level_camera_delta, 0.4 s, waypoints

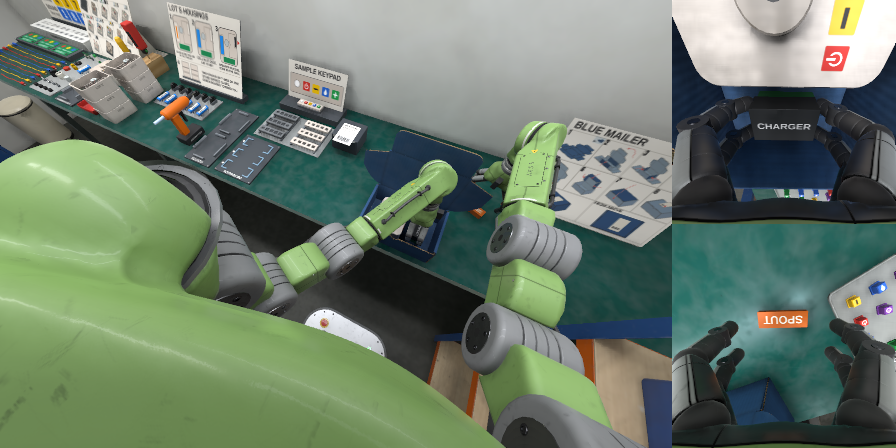R 499 620 437, 11 99 9, 65 0 -76, 102, tips 19 -59 146, 18 59 147, -18 59 147, -18 -59 147. L 277 683 338, 12 99 -7, 47 0 88, 64, tips 18 40 143, 18 -40 143, -18 -40 143, -18 41 143. Base. Camera 722, 0 88 47, 100 0 0

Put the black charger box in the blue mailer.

R500507501500500500501t500500500i500500500m500500500r500500500 L500500500500500500485t500489498i500515498m500514498r500484498 B500500500
